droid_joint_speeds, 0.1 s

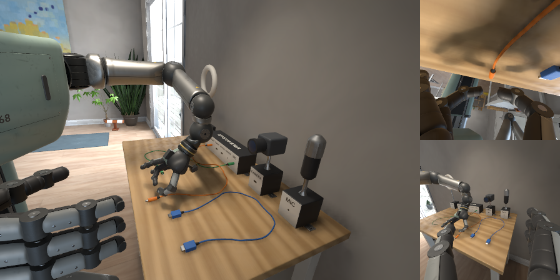R joints -15 36 47 139 -65 24 155, 421 -234 274, 57 82 -7, 82 -56 4, 126, tips 0 -75 145, 23 74 147, 0 74 147, -23 74 147. L joints 92 39 -107 102 -71 38 -76, 385 119 42, -54 -34 -77, 62 -78 -9, 23, tips 0 21 129, 23 -102 129, 0 -19 130, -23 -102 129. Torso joints 657. Base. Camera 581 -414 426, -6 93 -35, 99 9 6

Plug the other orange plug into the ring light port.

[0.00, 0.00, 0.00, 0.00, 0.00, 0.00, -0.01, 0.00, 0.000, 0.000, 0.000, 0.000, 0.000, 0.000, 0.000, 0.000, 0.000, 0.000, 0.000, 0.000, 0.02, -0.05, -0.02, -0.02, -0.05, 0.00, -0.04, 0.82, 0.000, 0.000, 0.000, 0.000, 0.000, 0.000, 0.000, 0.000, 0.000, 0.000, 0.000, 0.000, 0.001, 0.000, 0.000, 0.00]
